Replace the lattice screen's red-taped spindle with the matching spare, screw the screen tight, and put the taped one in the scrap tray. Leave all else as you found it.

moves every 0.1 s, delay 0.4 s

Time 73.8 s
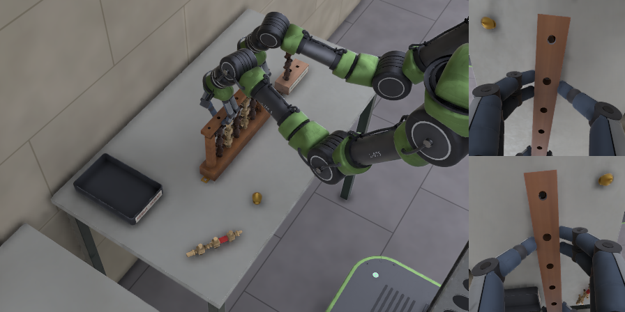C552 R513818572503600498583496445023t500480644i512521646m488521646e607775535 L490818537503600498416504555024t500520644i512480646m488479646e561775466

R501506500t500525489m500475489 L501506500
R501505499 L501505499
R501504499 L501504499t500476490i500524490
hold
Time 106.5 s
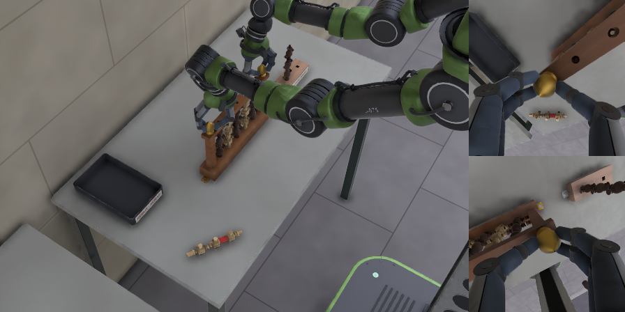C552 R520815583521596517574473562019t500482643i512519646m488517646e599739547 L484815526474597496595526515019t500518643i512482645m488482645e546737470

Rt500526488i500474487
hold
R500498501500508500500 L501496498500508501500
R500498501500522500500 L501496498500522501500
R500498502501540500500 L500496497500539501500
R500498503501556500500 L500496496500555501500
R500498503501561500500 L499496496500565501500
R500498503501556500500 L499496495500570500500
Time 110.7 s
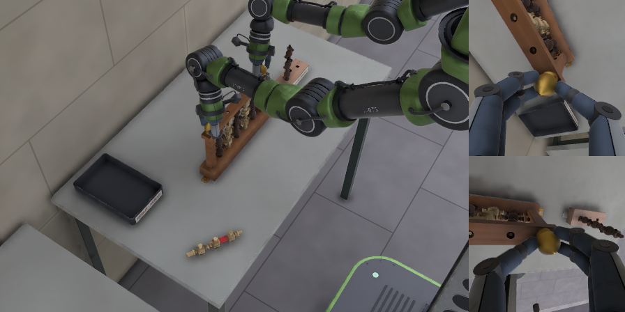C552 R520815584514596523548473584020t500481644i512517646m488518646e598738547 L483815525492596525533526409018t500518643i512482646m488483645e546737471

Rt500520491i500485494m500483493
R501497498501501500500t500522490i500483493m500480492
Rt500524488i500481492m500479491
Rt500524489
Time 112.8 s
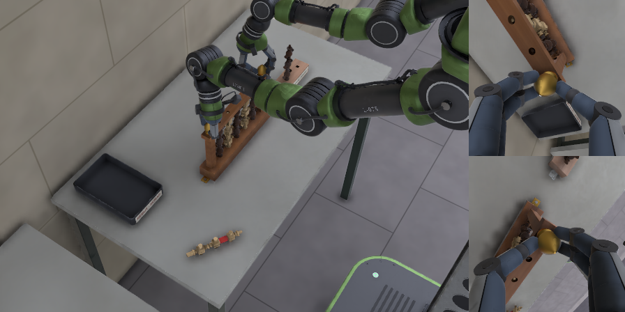C552 R520815585526596501596474504019t500482644i512517646m488519647e599740547 L483815525494597525523526406018t500518643i512482646m488483645e546737471

Rt500519492i500486494m500475489
Ri500487494m500476489
Rt500514495i500490496m500481493 Lt500479491i500521490m500516493
Rt500505499i500496499m500493498 L502497499t500493498i500508497m500505498
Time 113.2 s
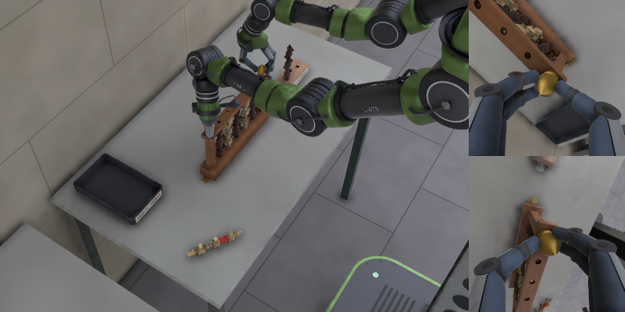C552 R520815585525597494594474479018t500483643i512515646m488521647e600740546 L483815525498596526507526404019t500519644i512482646m488484645e546737471

Rt500499500i500501500m500501500 Lt500501500i500499500m500499500
R501498496t500498500i500502500m500502500 L502497499t500502500i500498500m500498500
Rt500497500i500503500m500502500 Lt500502500i500497500m500497500
Rt500496500i500503499m500503499 Lt500503500i500496500m500496500
R502499497499500499500t500489501i500511500m500507499 Lt500508500i500492500m500489500
Rt500491501i500512499m500506499 Lt500509501m500490501
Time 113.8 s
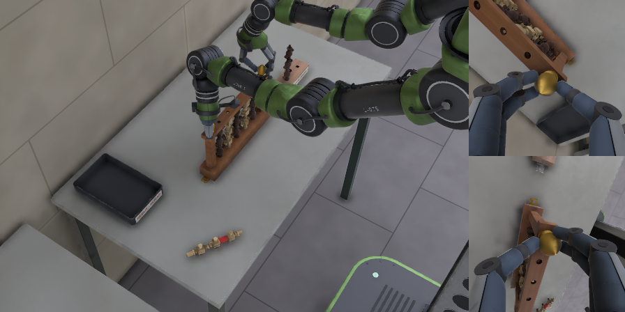C552 R520815585525597495594474479021t500482644i512517646m488523648e599740546 L483814525498596526506526404023t500521644i512480646m488483646e547738470

Rt500493501i500511500m500504500 Lt500505501
Rt500497501i500504500m500501500 Lt500502501i500497500
Ri500500501
R502498499
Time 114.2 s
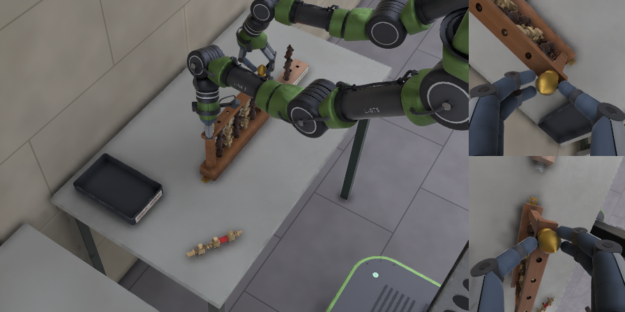C552 R520815584526596494594474479034t500475644i512525646m488528647e599739546 L483814525498596527505527404035t500527644i512475646m488476646e547738470

R502496499t500499500i500498500 L501497499
R501488499 L501495499502500502500
R501479499 L502490498504500505500
R503467499 L503476497506500509500
R506459498 L504462493507499512500
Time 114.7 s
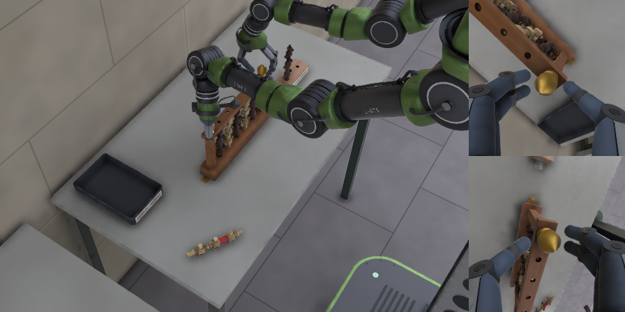C552 R520815584526596494594473479043t500470646i512531647m488530647e599739546 L483814525498596527505527404043t500531645i512471646m488471647e547738470

R515458496500499500500 L505463477507495516500
R524463494 L508475459505491520500
R534474492500498500500 L509491444503488520500
R540481491500498499500 L509502438500486519500
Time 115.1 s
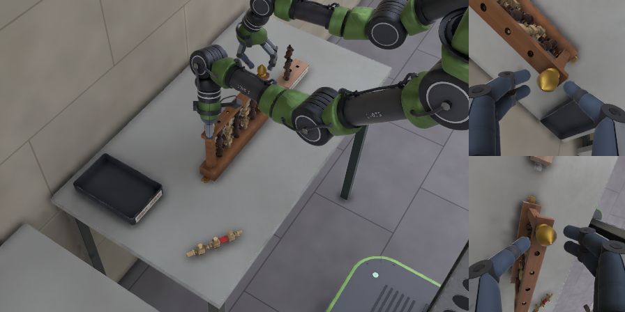C552 R520805584526596494594473479044t500469645i512530646m488530647e601741546 L483807524490594533503533406043t500531645i512471646m488471647e553746465

R543486490500497499500 L508512437497486516500
R543488490500497499500 L507520440495486513500
R543489491 L506529444492487510500
R543489491500497499500 L505536449490487507500
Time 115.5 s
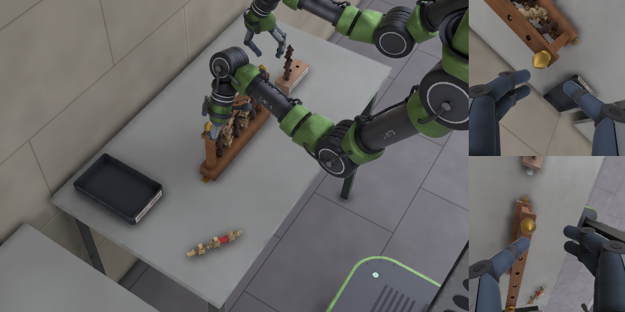C552 R528795583525597495595474480044t500469645i512530646m488530647e609749543 L484801511468588535505538408043t500531645i512471646m488471647e569760450

R544488490 L505541453487489505500
R543488490500497499500 L505544456486490504500
R538489492 L505546456485491503500
R530492493499498500500 L505547457485492502500
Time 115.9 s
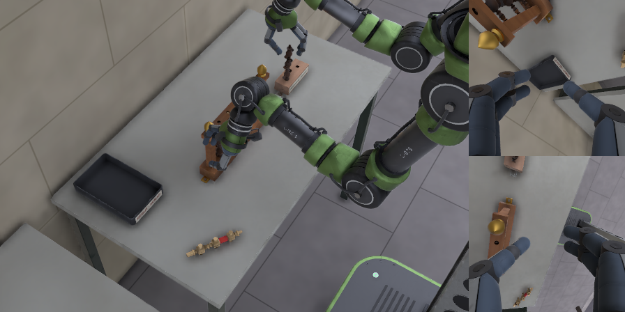C552 R544791580526596496595474483044t500469645i512530646m488530647e620757538 L486809490450584522515533407043t500531645i512471646m488471647e580765440

R518495496 L504544460485493501500
L503540464486495500500
R502499499500500499500 L503531472489496499500
L502522480492498499500
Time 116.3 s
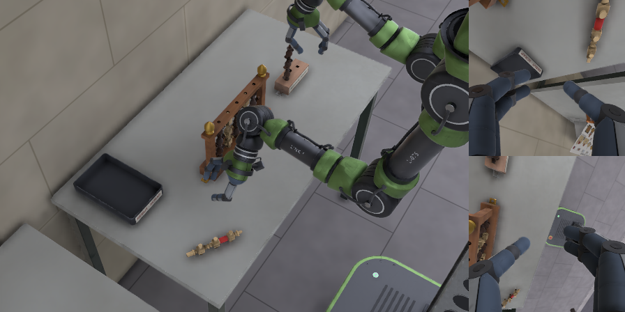C552 R558787577526596497595474486044t500469645i512530646m488530647e630761535 L487825473445583501525518405043t500531645i512471646m488471647e582766437

R501499499 L501511489495499500500
hold
L502500498
L502499499
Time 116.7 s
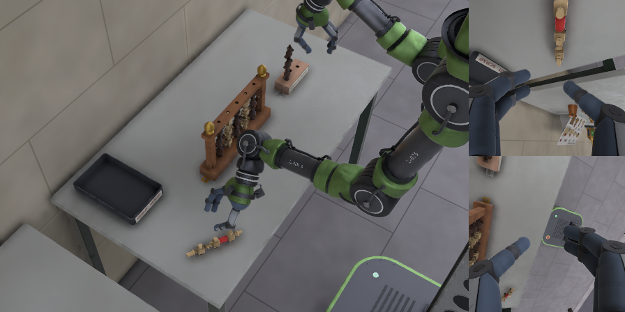C552 R560786576526596496596473487044t500469645i512530646m488530647e631762534 L488838461445582485531503405043t500531645i512471646m488471647e580765438

hold
hold
hold
L501500500
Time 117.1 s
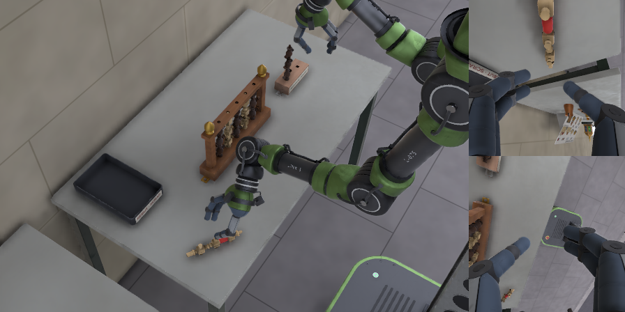C552 R561786576527596496595473487044t500469645i512530646m488530647e631762534 L489840459445582482532500405043t500531645i512471646m488471647e580765438

L501501500
hold
hold
hold
hold
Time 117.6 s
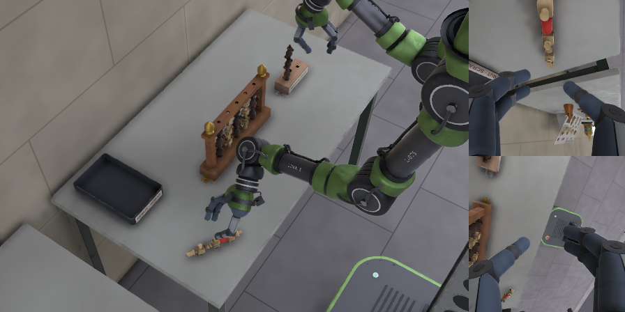C552 R561786576527596496595473487044t500469645i512530646m488530647e631762534 L489841459445582482532500405043t500531645i512471646m488471647e580765438

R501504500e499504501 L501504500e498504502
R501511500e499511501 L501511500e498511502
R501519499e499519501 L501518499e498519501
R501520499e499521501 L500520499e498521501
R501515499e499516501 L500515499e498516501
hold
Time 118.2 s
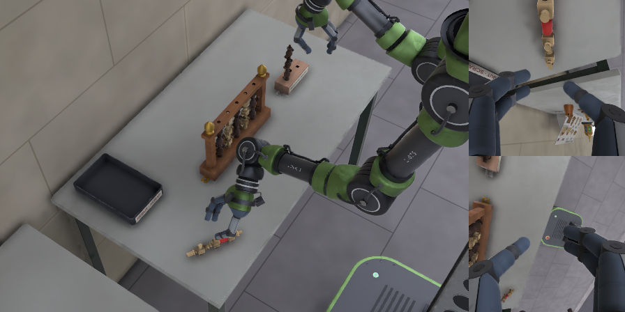C552 R561788576527596496595473487044t500469645i512530646m488530647e631763534 L489843459445582482532500405043t500531645i512471646m488471647e579766439

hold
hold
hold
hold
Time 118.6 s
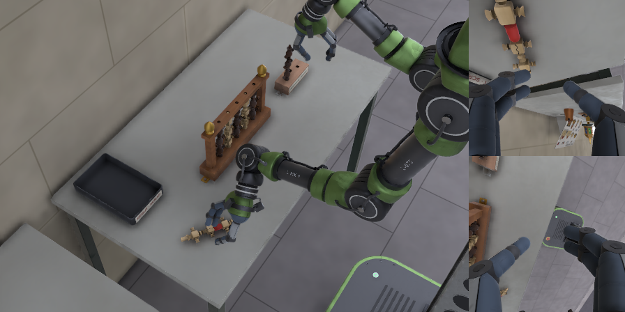C552 R561794576527596496595473487044t500469645i512530646m488530647e631769534 L488848459445582482532500405043t500531645i512471646m488471647e579772439

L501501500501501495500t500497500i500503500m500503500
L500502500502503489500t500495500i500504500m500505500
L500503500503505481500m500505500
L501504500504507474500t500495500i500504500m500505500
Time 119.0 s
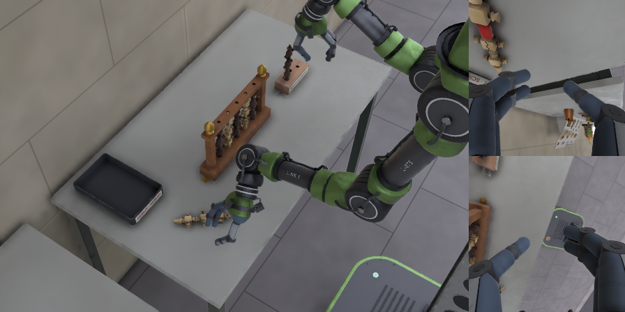C552 R561794576527596496595473487044t500469645i512530646m488530647e631769534 L489848459446582482532500405043t500530645i512471646m488471647e579772439

L503504500506509471500t500498500i500501500m500502500
L504504500507510471500t500490497i500507499m500508498
L505502499507509477500t500498500i500501500m500502500
L504500499506507483500t500492498i500506499m500507499
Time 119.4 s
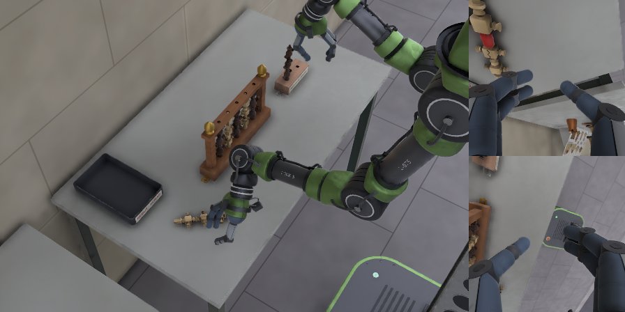C552 R561794576527596496595473487044t500469645i512530646m488530647e631769534 L489850459462591487527497404033t500525645i512475646m488476647e575771440

Lt500504502i500499501m500497501
L502499500502502496500t500504501
Li500498501
hold
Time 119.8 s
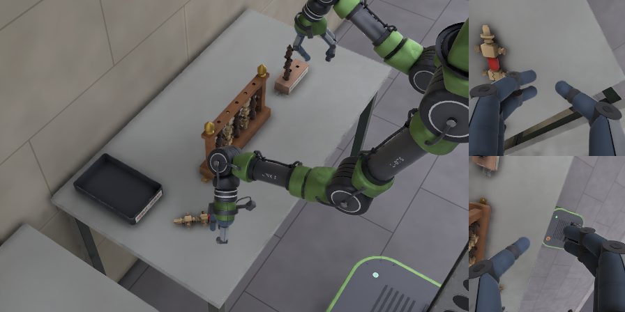C552 R560794576527596496595473487044t500469645i512530646m488530647e631769534 L491851460490599498515499401023t500520644i512478646m488480646e567769441

hold
hold
B506500500
B517500501
B529500501
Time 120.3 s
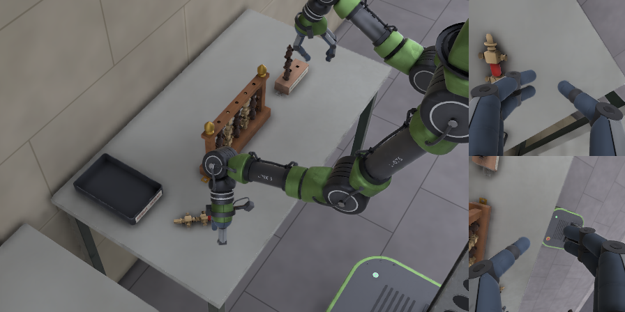C552 R561794576527596496595473487044t500469645i512530646m488530647e631769534 L491851460493600499513500401029t500524645i512478647m488478647e566768441

B538500500
B544500500
B547500501
R501500500 B545500501
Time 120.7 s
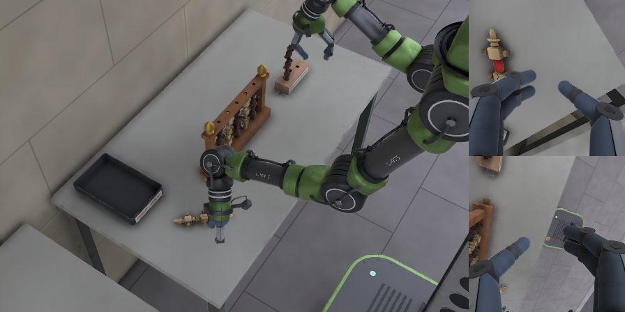C552 R556793579526596497596474487044t500469645i512530646m488530647e625769538 L487851462493600500514501401029t500524645i512478647m488478647e560768445

B541500501
B533501501
B523501500
B512500500
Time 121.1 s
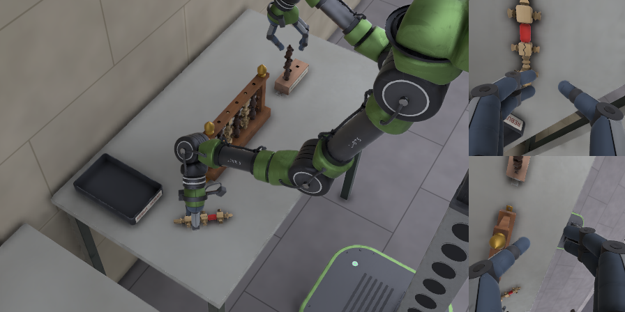C552 R537794591527596496595473487044t500469645i512530646m488530647e608769549 L468852474493600499514500401029t500524645i512478647m488478647e544768455

L503498498
hold
hold
hold
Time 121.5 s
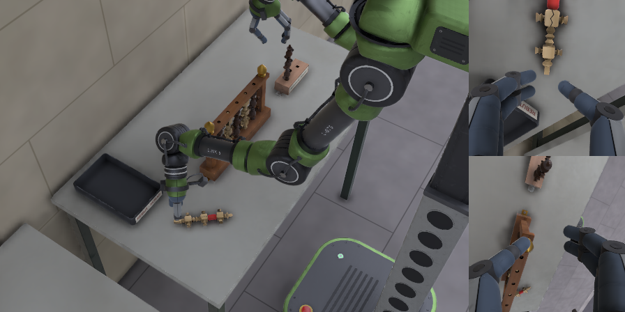C552 R528794596527596496595473487044t500469645i512530646m488530647e600769554 L459852480493600499514500401029t500524645i512478647m488478647e536768461

hold
hold
hold
hold
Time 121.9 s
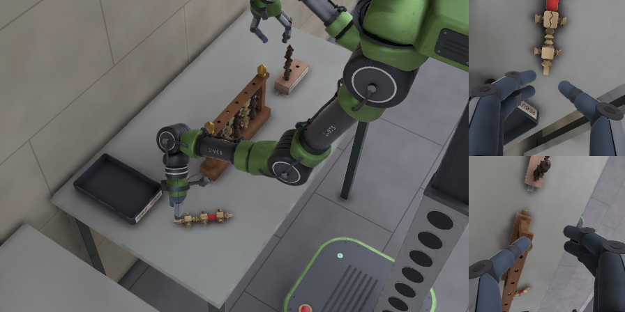C552 R530793595526596497596473487044t500469645i512530646m488530647e600769554 L461851479493600499514501401029t500524645i512478647m488478647e536768461

hold
L503505499
L503513500
L503521501
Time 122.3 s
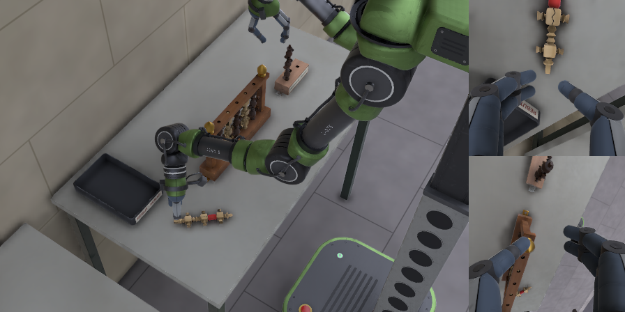C552 R529794596527596497595473487044t500469645i512530646m488530647e599769555 L460851480493600499514500401029t500524645i512478647m488478647e535768461

L502525501
L503524500
L503521499
L502517499
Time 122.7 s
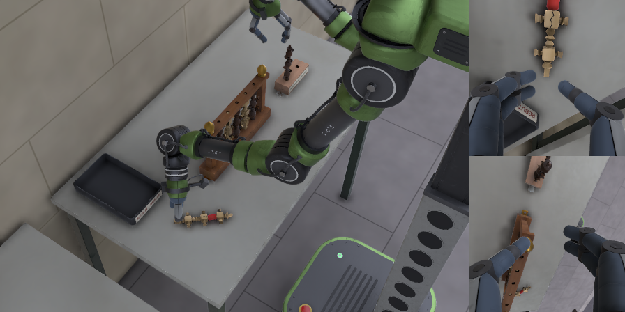C552 R529794596527596497595473487044t500469645i512530646m488530647e599769555 L460856480493600499514500401029t500524645i512478647m488478647e534768461

L501514499
L501509500
hold
hold
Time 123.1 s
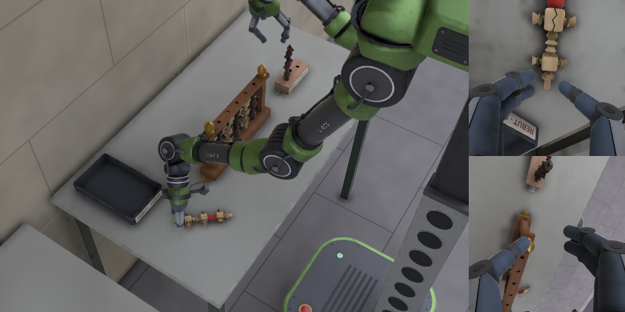C552 R529794596527596497595473487044t500469645i512530646m488530647e599769555 L461863480493600499514500401029t500524645i512478647m488478647e530766463

Lt500496500i500504500m500504500
Lt500488500i500511500m500512500
hold
Lt500493497i500506498m500506498
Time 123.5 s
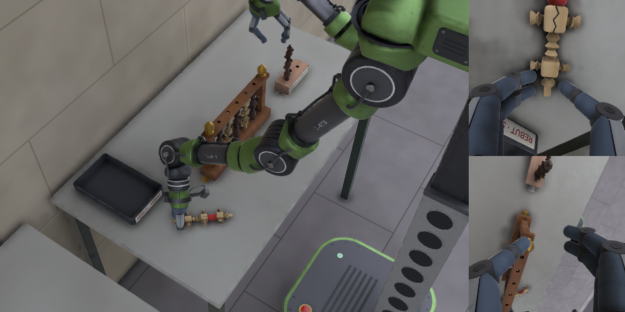C552 R529794596527596497595473487044t500469645i512530646m488530647e599769555 L461866480493600499514500401029t500524645i512478646m488478647e528765464

Lt500482491i500515494m500514494
Lt500473484i500523489m500521489
Lt500474485i500524489m500521490
Li500526488m500520490
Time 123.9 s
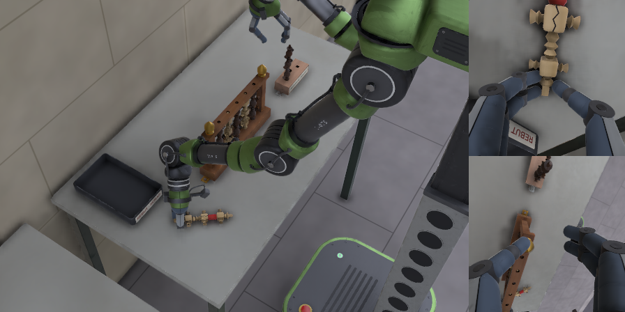C552 R529794596527596497595473487044t500469645i512530646m488530647e599769555 L461866480493600500514501401011t500514645i512485647m488487647e528765464

Lt500478488i500524489m500518491
Lt500483492i500519492m500514494
Lt500484493m500513494
hold
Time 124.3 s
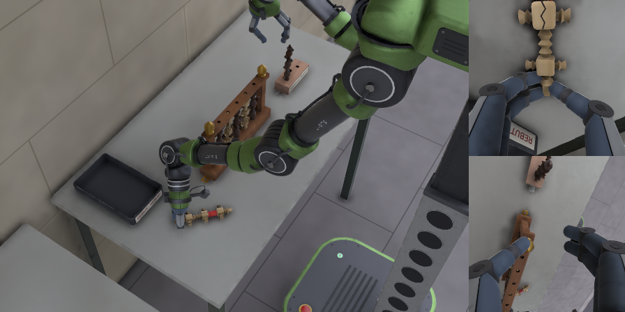C552 R529794596527596497595473487044t500469645i512530646m488530647e599769555 L461866480493600499514500401004t500510642i512487646m488491644e528765464

L501498499500501501500i500518492
L501492499500501502500
L501484499501501503500
L501474500t500485493m500512495
L501467500
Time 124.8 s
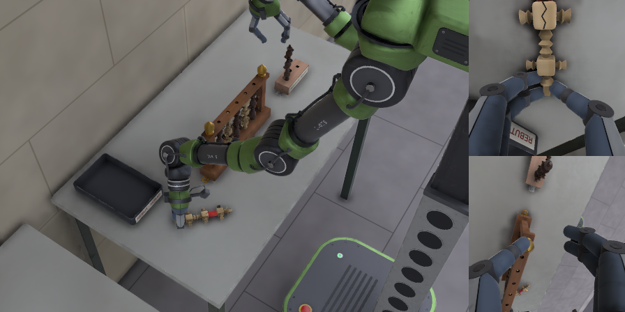C552 R529794596527596497595473487044t500469645i512530646m488530647e599769555 L461866480493600499514500401005t500511643i512487646m488491645e529765464

L499463501500503500500
L496464501500507499500t500484492m500513494
L489472504502518499500t500481490i500521490m500515492
L482480506503528500500t500482491i500520491m500515493
